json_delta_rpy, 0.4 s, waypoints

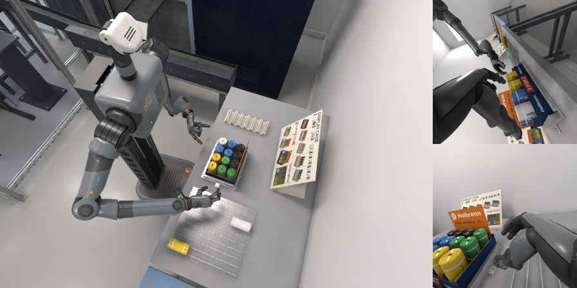R 437 -203 107, 25 78 -57, 96 -12 26, 51, tips 17 13 124, 27 80 125, 6 80 124, -13 40 67. L 308 104 115, 94 -9 -32, 5 99 -12, 71, tips 17 13 122, 29 -106 123, 6 -44 74, -13 -40 66. Base. Camera 535 -560 1275, -11 47 -88, 97 26 2

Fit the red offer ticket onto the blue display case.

{"done": true}
